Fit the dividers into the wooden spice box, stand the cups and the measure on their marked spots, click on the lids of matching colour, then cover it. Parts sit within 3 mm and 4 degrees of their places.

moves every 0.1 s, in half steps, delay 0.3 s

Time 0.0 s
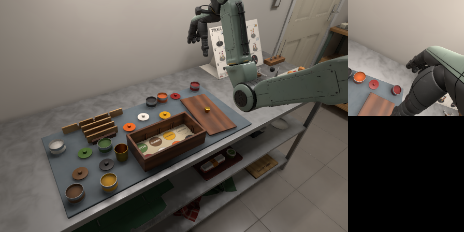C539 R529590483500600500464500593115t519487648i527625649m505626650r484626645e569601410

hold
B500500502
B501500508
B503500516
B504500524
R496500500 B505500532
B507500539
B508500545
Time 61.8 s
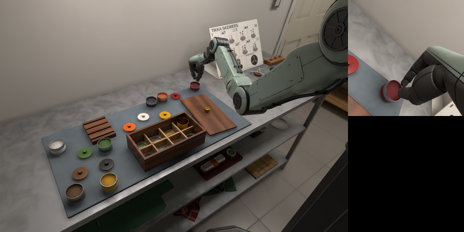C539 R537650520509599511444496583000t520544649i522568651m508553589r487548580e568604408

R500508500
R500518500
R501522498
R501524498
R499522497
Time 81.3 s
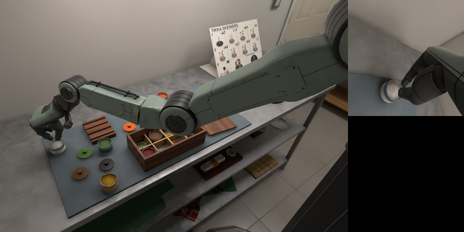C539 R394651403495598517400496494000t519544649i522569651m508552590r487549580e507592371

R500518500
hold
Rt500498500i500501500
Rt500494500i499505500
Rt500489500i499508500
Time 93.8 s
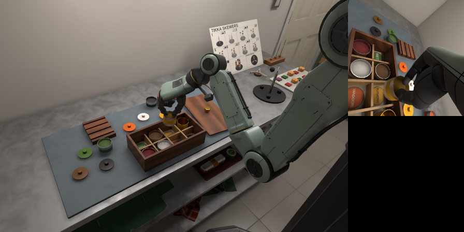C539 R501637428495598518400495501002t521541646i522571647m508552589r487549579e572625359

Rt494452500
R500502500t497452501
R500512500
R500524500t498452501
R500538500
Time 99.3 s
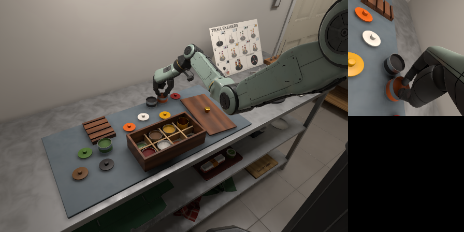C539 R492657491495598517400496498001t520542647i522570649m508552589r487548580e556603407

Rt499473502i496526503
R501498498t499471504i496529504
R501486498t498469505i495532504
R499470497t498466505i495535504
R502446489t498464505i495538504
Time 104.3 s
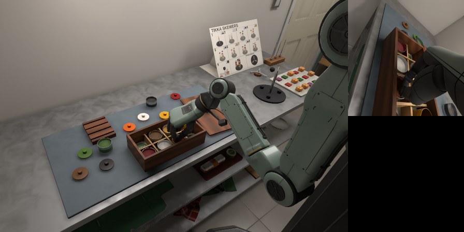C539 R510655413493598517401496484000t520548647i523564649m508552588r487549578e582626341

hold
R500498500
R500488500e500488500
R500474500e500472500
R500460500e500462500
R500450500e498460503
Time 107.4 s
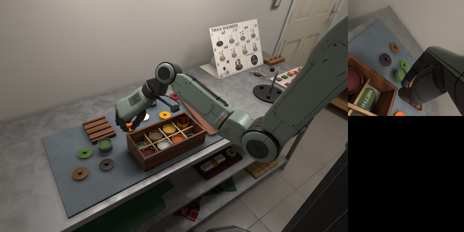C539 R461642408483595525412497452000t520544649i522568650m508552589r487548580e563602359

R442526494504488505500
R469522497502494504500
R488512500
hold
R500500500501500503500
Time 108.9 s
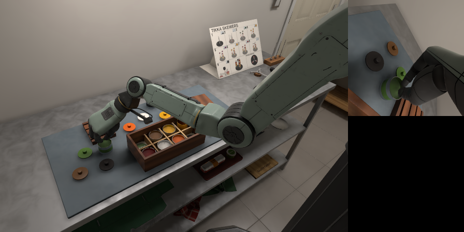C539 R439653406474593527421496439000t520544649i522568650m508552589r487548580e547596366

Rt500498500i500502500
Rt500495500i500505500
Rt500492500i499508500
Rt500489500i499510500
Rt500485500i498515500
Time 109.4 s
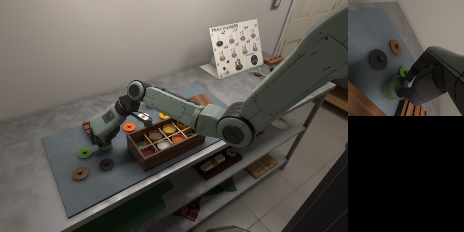C539 R439657406474593528421496439000t520543649i522569650m508552589r487548580e547596367

Rt499481501i497518500
Rt499479502i497521501
Rt498476502i496523502
Rt499474503i496526503
Rt498471503i495529504
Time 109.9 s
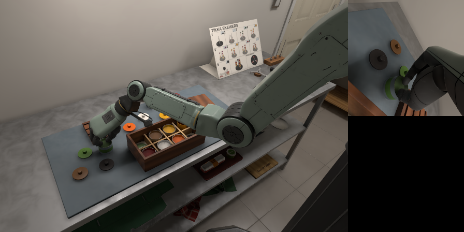C539 R439657406474593528421496439002t521540646i522571647m508552589r487548580e547596367

R500498500t498469504i495532504
R500486500t498466504i495535504
R503468499500498500500t497463504i494537504
R512444500500494500500t497462503i494540503
R522424502500488500500t497461503i494542502
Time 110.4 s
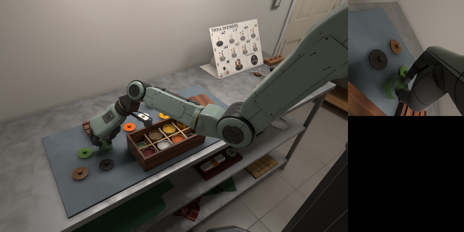C539 R439657406474593528421496439002t521541645i522572646m508552589r487548580e547596367

R546420503500476500500t497459503i494545502
R568428506498464499500t497458503i493547501
R586448508499454497500t497456503i493548500
R592466509499448497500t498453503i494547499
R593490508498448499500t499451503
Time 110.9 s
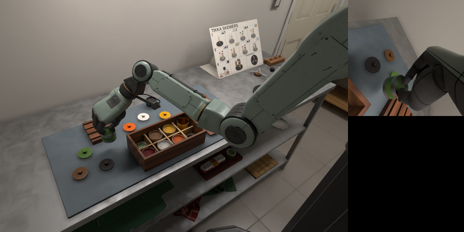C539 R446639406470592524430496428001t521542645i521573648m508552589r487548580e549597367

R586506508498452499500t499450502
R561518506498466496500t497450502
R531522503498482496500
R512514500499492497500t495450501
Rt499449501
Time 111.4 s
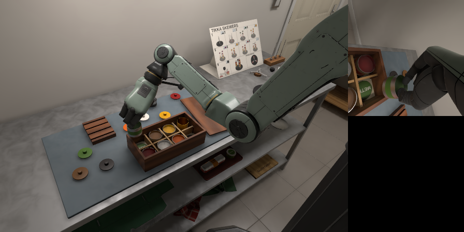C539 R469634407462592509469496405002t522541645i522572647m508552589r487548580e554597372

R500500500t497449501
hold
Rt495449500
R500504500t495449500i493549500
R502514501
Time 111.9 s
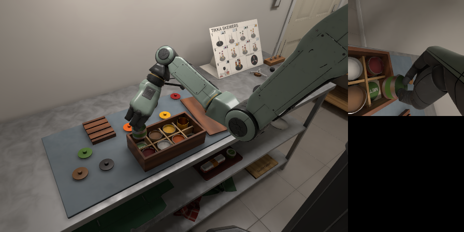C539 R472637407463593506474496404002t521541646i522572647m508552589r487548580e554597373

R503526499t496449500
R503538499t494449500
R500546500t496449500
R500550500t494450500
R500546500t497449500
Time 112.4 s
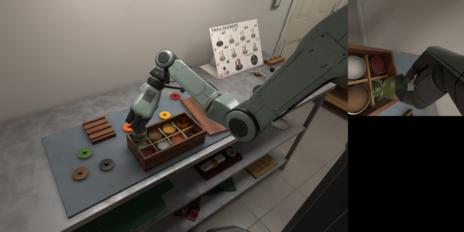C539 R472641407463593506474496404002t521541646i522572647m508552589r487548580e555597372

R500536500t494450500
R502524501t498481504i497518504
R502516501t499493503i499506504
R500510500t500499502i500501503
Rt500500501i500500502
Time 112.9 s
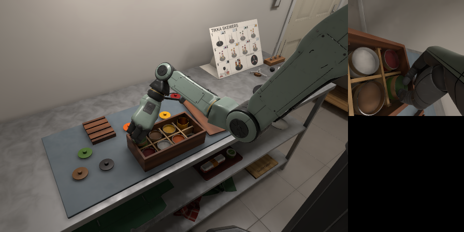C539 R472653408463593506474496404002t520541646i522572647m508552589r487548580e555598372

Rt500510497i501491497m500500499r500500499
Rt502525490i504475489m500500496r500500496
Rt505537482i507464481
R501498498t504530485i506472484m500500496r500500496
Rt500492503i499508503m500500503r500500503
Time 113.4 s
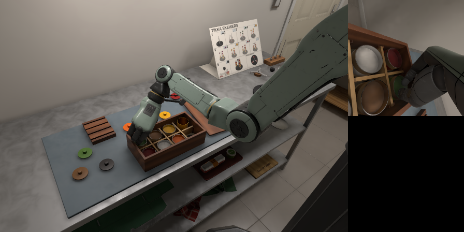C539 R472655408463593506474496404000t520546647i522566648m508552589r487548579e555598372

Rt501496502i499505502
Rt502512496i502489496m500500501r500500501
R500496500t500497502i499504502m500500502r500500501
R500484500t500500501i500502501m500500501
R501470506500502500500t500498501i499504501m500500498r500500499
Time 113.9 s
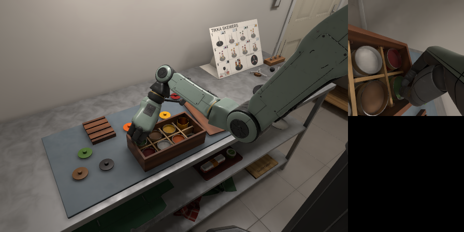C539 R472655407463593506474496404000t520547647i522566649m508552589r487548579e555598372

R502456523500514500500t500497501i500502501m500500501r500500501
R504448545500530500500
R505460570500544500500i500501501
R507478588500554500500
R507490595500558500500
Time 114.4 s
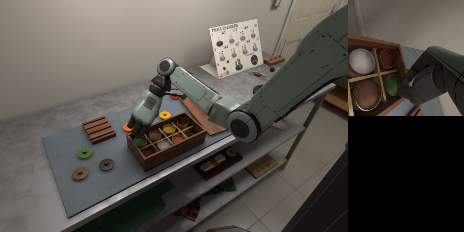C539 R473648410463593508469496405000t520547648i522568649m508552588r487548578e556598372

R506496597502560501500
R505500599502560501500
R505502599503560499500
R505506599503562499500
R505508599503562499500
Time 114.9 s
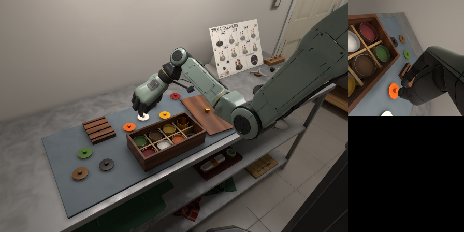C539 R475642437473593526423495436000t519544649i522569650m508552590r487548580e559598375

R506512597503560499500
R505516596502558501500
R504522593504556500500
R504524581504550500500
R503522554503534499500
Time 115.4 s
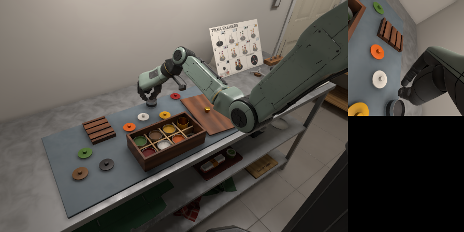C539 R477644462490593535402496483000t519544649i522569650m508552590r487548580e558596379

R500520529503518499500
hold
R500504500503502499500
hold
hold
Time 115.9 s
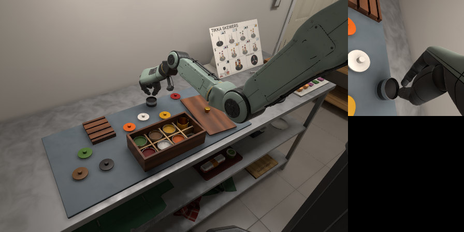C539 R479650481504593537402496521000t519544649i522569650m508552590r487548580e554592386

R498510499
R499518497
R501522498
R501524498
R500522500
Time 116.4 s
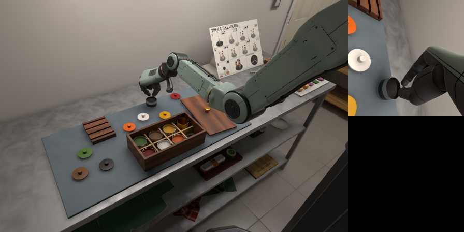C539 R479652481505593537402496522000t519544649i522569650m508552590r487548580e554593385

R500518500
hold
R500502500t500498500i499501500
Rt500494500i499505500
Rt500491500i499508500
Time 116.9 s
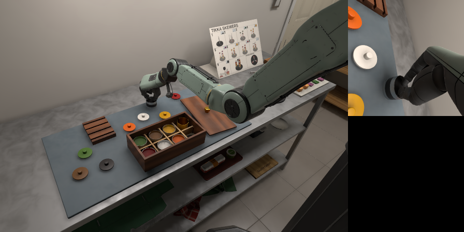C539 R479657480505593537402496522000t519544649i522569650m508552590r487548580e554592385

Rt500489500i499511500
Rt500483501i498516500
Rt500481501i498519500
Rt500478501i497521501
Rt500476502i497524502
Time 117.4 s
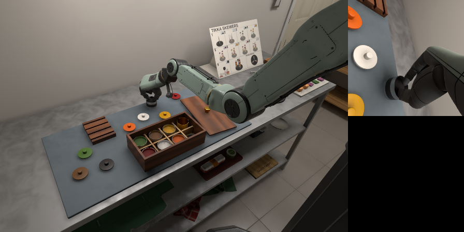C539 R479657480505593538402496522001t520541647i522571649m508552590r487548580e553592385

Rt499473503i496526503
Rt499471504i496529504
R501498498t499468504i495532504
R501486498t499466504i495535504
R503470495500504500500t499463504i495537504
R515458481500516500500i494540504
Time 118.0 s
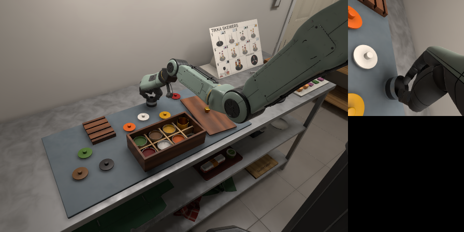C539 R479657480505593538402496522003t521540645i522572646m508552590r487548580e553592385

R528454464500528500500t498461504i494542503
R537454450500538500500t499460503i494545501
R544458440500546500500t499458503i494546500
R548464436501552498500t499456503i494547500
R551470436499554497500t499455503
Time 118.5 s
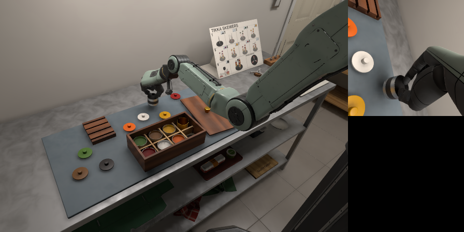C539 R483649476509593537406496533002t521542645i521573648m508552590r487548580e557596379

R552472434501556498500t500453503
R557472430501560498500t500452502i494547499
R561474425499562497500t497451502
R561478425499564497500t495451502
R562482426498564499500t500451502
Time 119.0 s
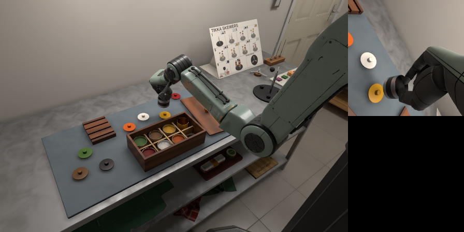C539 R497639458524593529432495573002t521542645i521574648m508552590r487548580e565602361

R563486424498564499500t501450502
R563492424498564496500t497451501
R561502428498562496500t496451501
R553510437498556496500t497450500
R536518459498538496500t495450500
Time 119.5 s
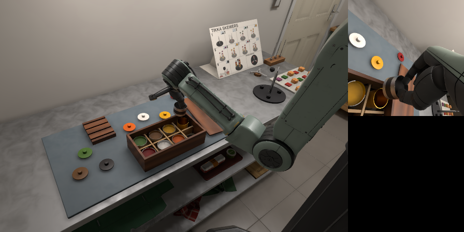C539 R514633436535593511485495599002t521541646i521572648m508552590r487548580e570603352

R519522479497518498500t494450500
R507514493497508498500t492450500
R501504498t492450500
Rt498449500
Rt498449500
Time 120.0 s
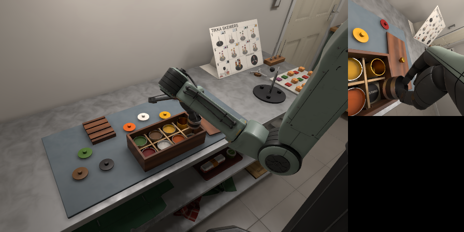C539 R526636422536593495525495597002t520541646i522572647m508552590r487548580e572604350

Rt492450500
R500504500t497450500
R496512500t497450500
R493524500t493451500
R494538501t497451500
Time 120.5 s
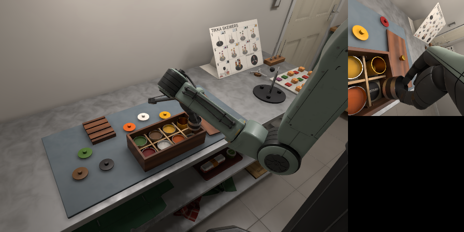C539 R526637421537593494527496596002t520540646i522572647m508552590r487548580e572604350

R500548500
R503552499t493452500
R502546501t497451500
R500534500t497452500
R498524499t499482504i497518504
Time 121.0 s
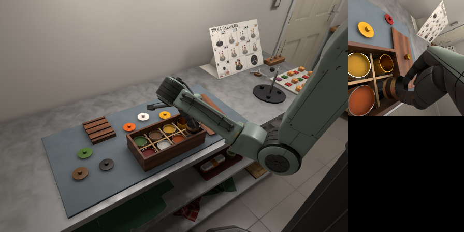C539 R525644422537592494527496596002t520541646i522572647m508552590r487548580e572604350

R498518499t499494503i499506503
R500512500t499499503i499500503
Rt499500501i500497502
Rt501509497i501492497m500500498r500500499
Rt503527490i505475489m500499496r500500496
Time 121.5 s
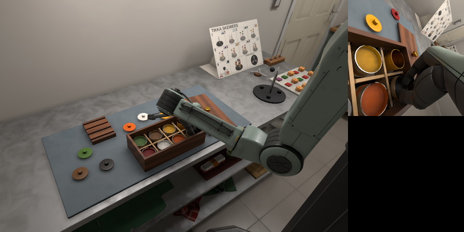C539 R525654422537593494527496596002t520541647i522572648m508552590r487548580e573604350

R500498500t505537483i507466482
Rm500500496r500500496
R500498500t499492503i495509503m500501503r500500503
R500498500t501493503i497507503
Rt503508498i501494498m500501502r500500502
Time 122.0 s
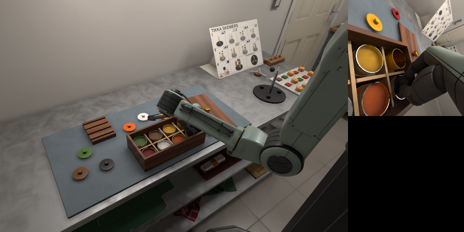C539 R525655422537593494527496596000t520551645i527562647m508551587r487548577e573604349

R500498500t501493501i499506501m500500501r500500501
R500486500t500489501i499509501r500500501
R500472504
R496456521501500503500
R492450542501500506500
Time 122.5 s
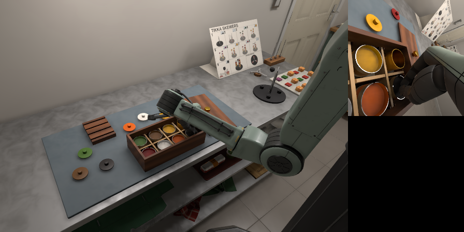C539 R525654422537593494527496596000t520549647i523565648m508553589r487548579e573604349

R486464570501500510500
R484482587501500513500
R483492596504500512500
R483498596504500512500
R483504596503500514500
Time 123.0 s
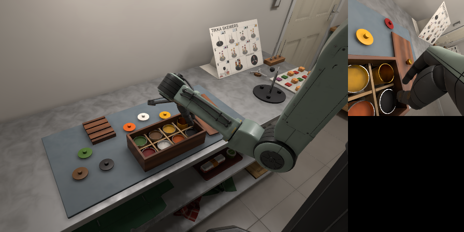C539 R524645428534594494527496596008t520537648i521575650m508552589r487548580e569603353

R483506596505500515500
R482508593506500513500
R482512593506500513500
R482514593505500515500
R482516593505498515500
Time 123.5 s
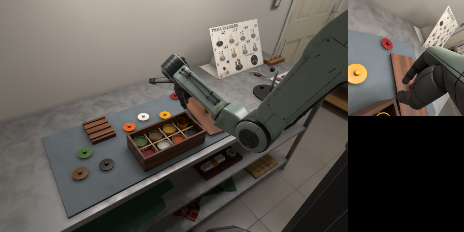C539 R518644458521598495527499596008t520536648i521575650m508552590r487548580e560600367

R482518593505498515500
R484522592505500515500
R485526586504500512500
R485528574505500510500
R489524550505500508500
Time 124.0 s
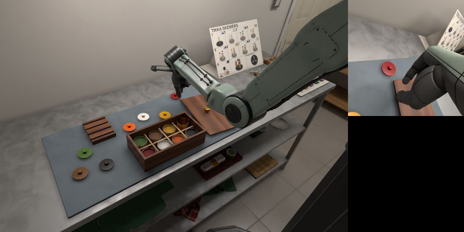C539 R513648484509600498527500596008t520536648i521575650m508552590r487548580e553593384

R494520524503500507500
R496512507
hold
hold
R500500500
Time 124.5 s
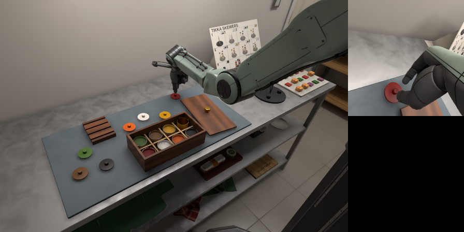C539 R510655501500600499527501596008t520536648i521575650m508552590r487548580e549584398

R500502500
R500510500
R499520497
R499522497
R498522499
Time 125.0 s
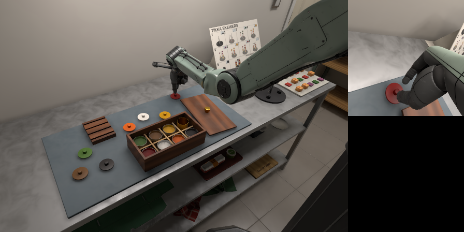C539 R510656501500600500527500596008t520536648i521575650m508552590r487548580e549584398

R499520502
R500516500
R500508500
Rt500502500i500498500
Rt500505500i500496500
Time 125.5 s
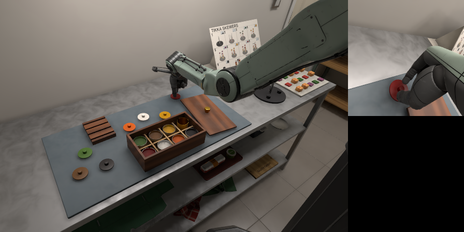C539 R510661501500600500527500596008t520536648i521575650m508552590r487548580e548583399

Ri500495500
Rt500501500i500499500
Rt500503499i500497499m500500499r500500498
Rt501506498i501494498m500499496r500500496
R500498500
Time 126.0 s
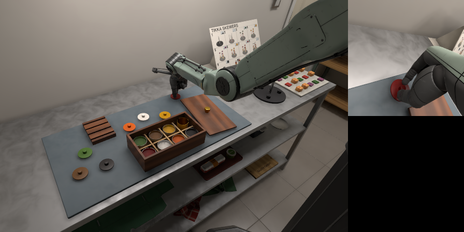C539 R510662501500600500527500596004t520539649i521572650m508552590r487548580e548583399

R499486497t500506498i501494498m500500496r500500496
R497472491m500500496r500500497
R492462468m500500496r500500497
R489458447t501506499m500500496r500500497
R485462428m500500496r500501497
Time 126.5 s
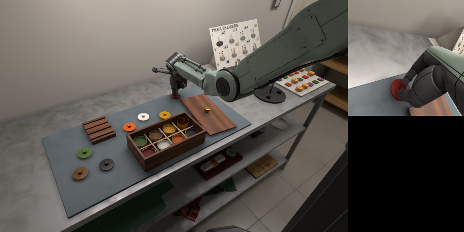C539 R510661501500600500527500596001t520541648i521570650m508552586r487548576e548584398

R478466412498498499500
R476470404498496499500m500500496r500501497
R476474404
R475478403498498499500
R476480401m500502499r500501498
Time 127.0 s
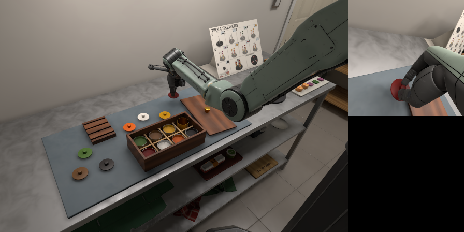C539 R506651485499600501527500596001t519541648i522570649m509552580r487549571e552592384

R476482401498498499500
R476482401
R476484401498498499500m500501499r500501500
R476486401
R474488400496498500500
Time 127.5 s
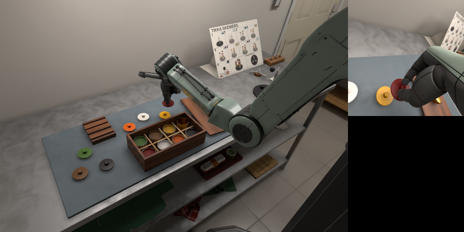C539 R499644458500600501525499597002t519541648i522570649m509554576r487550568e557599367

R474490400496496500500
R474492400
R475494398498498499500
R475496398
R476498401498498499500
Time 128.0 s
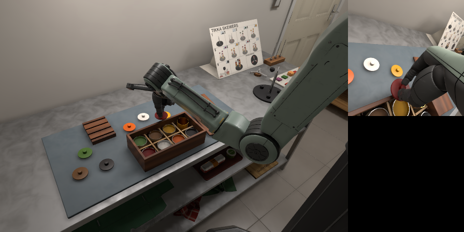C539 R492640431500600501522499597002t519541648i522570649m509554575r487551568e561602356

R476504404
R476512408497498501500
R482518431
R490522460
R495518482
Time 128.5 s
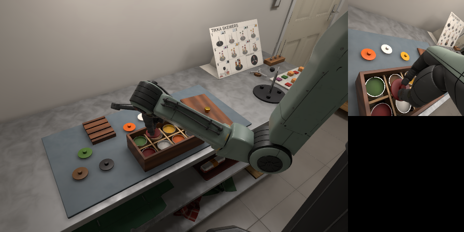C539 R485639403500600501521499598002t519541648i522570649m509554575r487551568e564603350

hold
hold
hold
R501508498
R501518498
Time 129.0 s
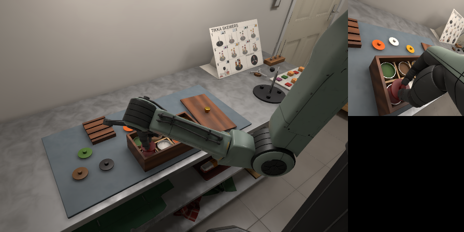C539 R482643393500600500520500598002t519541648i522570649m509554575r487551568e564603348

R500526500
R500530500
R500526500
R500520500
R500516500
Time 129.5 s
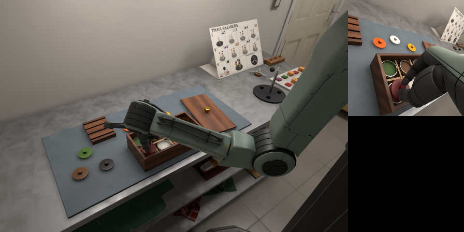C539 R482647393500600500520500598002t519541648i522570649m509554575r487551568e564603348

R500514500
R500514500
R500518500t502506498
R500518500
hold
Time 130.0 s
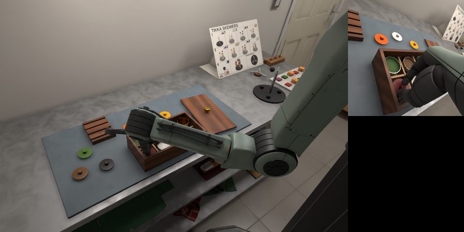C539 R482652393500600500520500598002t519541648i522570649m509554575r487551568e565603348

R498508499
R498502499
R499496502
R501494503
R502496504t500506499
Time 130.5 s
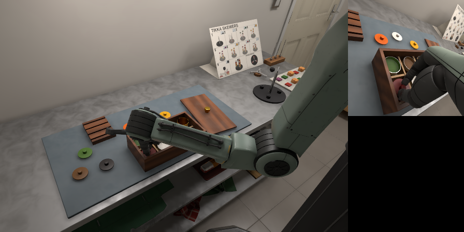C539 R482652393499600500520500598002t519541648i522570649m509554575r487551568e565603348

R502502501
R500504500
hold
hold
R500500500t500503499i500497499
